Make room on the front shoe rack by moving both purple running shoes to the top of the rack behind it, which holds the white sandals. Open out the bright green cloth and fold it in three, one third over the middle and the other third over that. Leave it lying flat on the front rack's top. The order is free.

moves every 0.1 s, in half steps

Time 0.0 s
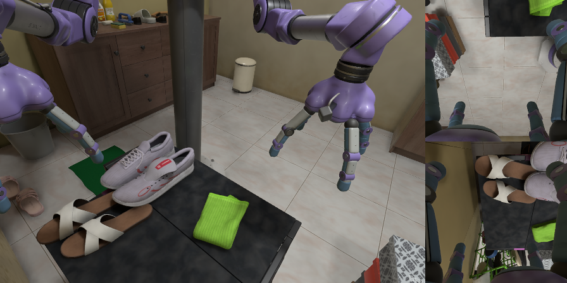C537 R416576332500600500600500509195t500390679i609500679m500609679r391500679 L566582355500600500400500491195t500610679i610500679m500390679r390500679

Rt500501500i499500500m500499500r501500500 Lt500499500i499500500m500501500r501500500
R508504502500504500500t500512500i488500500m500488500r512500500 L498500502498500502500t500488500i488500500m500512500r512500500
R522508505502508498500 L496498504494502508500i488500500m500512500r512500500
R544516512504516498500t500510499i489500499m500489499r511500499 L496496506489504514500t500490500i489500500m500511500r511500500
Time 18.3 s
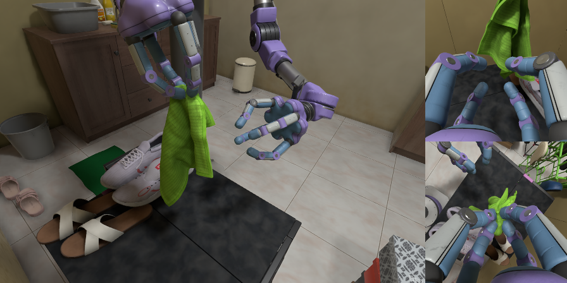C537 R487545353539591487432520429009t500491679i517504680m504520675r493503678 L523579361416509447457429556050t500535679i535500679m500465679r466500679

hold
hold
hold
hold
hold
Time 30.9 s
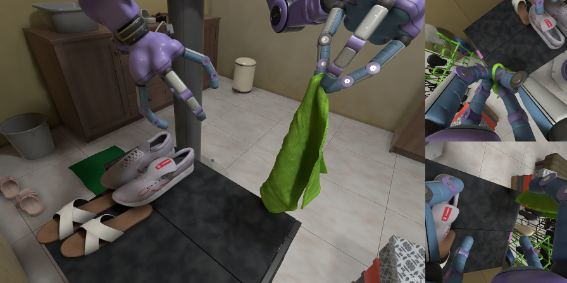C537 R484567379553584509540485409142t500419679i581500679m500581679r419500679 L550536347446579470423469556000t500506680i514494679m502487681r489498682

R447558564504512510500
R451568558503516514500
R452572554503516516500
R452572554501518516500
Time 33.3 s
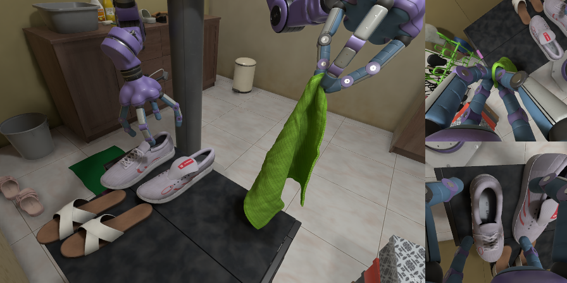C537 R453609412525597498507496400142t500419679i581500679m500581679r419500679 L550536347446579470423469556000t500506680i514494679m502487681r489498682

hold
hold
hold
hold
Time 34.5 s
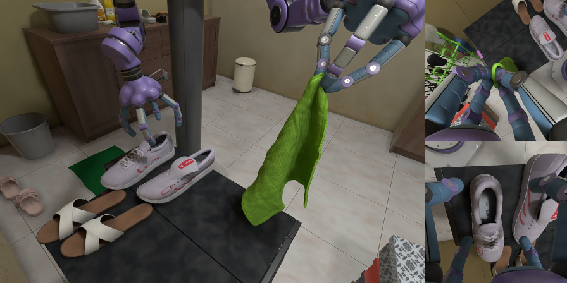C537 R453609412525597498507496400142t500419679i581500679m500581679r419500679 L550536347446579470423469556000t500506680i514494679m502487681r489498682

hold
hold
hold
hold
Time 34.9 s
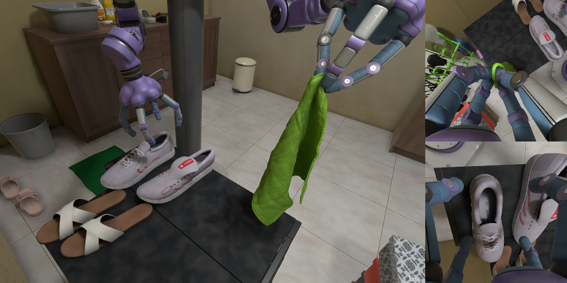C537 R453609412525597498507496400142t500419679i581500679m500581679r419500679 L550536347446579470423469556000t500506680i514494679m502487681r489498682

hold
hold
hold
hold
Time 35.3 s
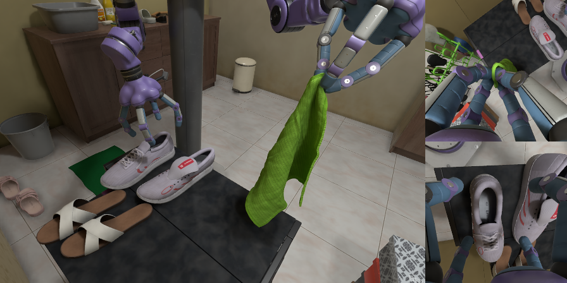C537 R453609412525597498507496400142t500419679i581500679m500581679r419500679 L550536347446579470423469556000t500506680i514494679m502487681r489498682

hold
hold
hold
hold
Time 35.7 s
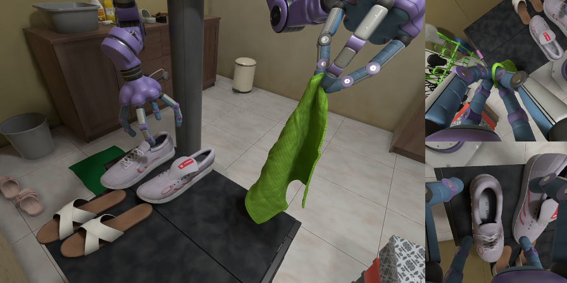C537 R453609412525597498507496400142t500419679i581500679m500581679r419500679 L550536347446579470423469556000t500506680i514494679m502487681r489498682

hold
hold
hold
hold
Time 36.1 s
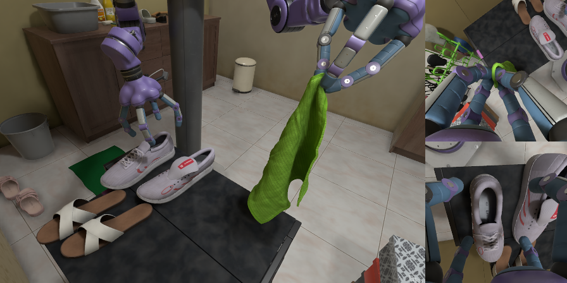C537 R453609412525597498507496400142t500419679i581500679m500581679r419500679 L550536347446579470423469556000t500506680i514494679m502487681r489498682

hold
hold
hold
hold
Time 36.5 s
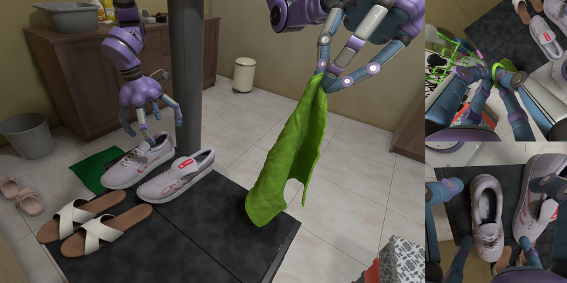C537 R453609412525597498507496400142t500419679i581500679m500581679r419500679 L550536347446579470423469556000t500506680i514494679m502487681r489498682

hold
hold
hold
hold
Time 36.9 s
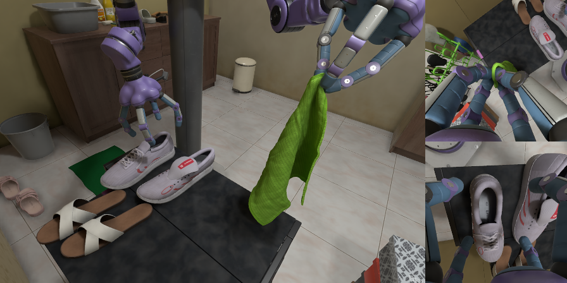C537 R453609412525597498507496400142t500419679i581500679m500581679r419500679 L550536347446579470423469556000t500506680i514494679m502487681r489498682

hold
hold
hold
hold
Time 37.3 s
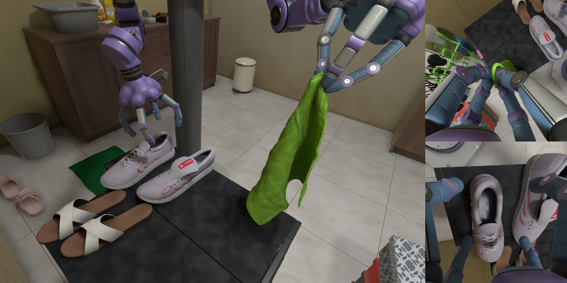C537 R453609412525597498507496400142t500419679i581500679m500581679r419500679 L550536347446579470423469556000t500506680i514494679m502487681r489498682

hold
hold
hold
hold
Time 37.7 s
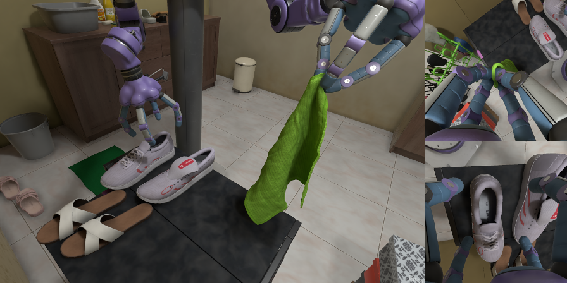C537 R453609412525597498507496400142t500419679i581500679m500581679r419500679 L550536347446579470423469556000t500506680i514494679m502487681r489498682

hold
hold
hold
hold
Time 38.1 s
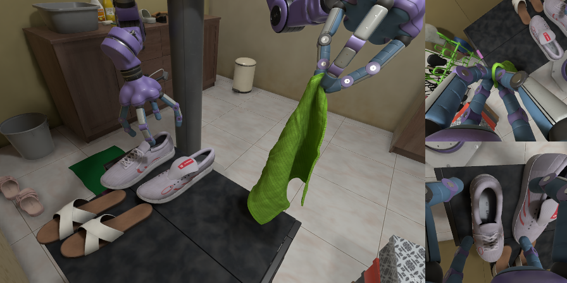C537 R453609412525597498507496400142t500419679i581500679m500581679r419500679 L550536347446579470423469556000t500506680i514494679m502487681r489498682

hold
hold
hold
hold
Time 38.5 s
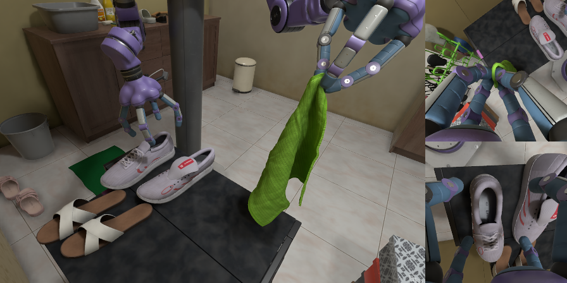C537 R453609412525597498507496400142t500419679i581500679m500581679r419500679 L550536347446579470423469556000t500506680i514494679m502487681r489498682

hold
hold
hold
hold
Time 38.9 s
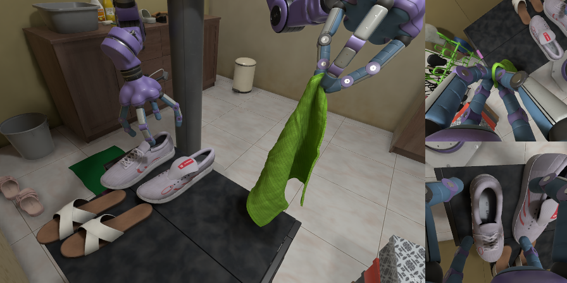C537 R453609412525597498507496400142t500419679i581500679m500581679r419500679 L550536347446579470423469556000t500506680i514494679m502487681r489498682

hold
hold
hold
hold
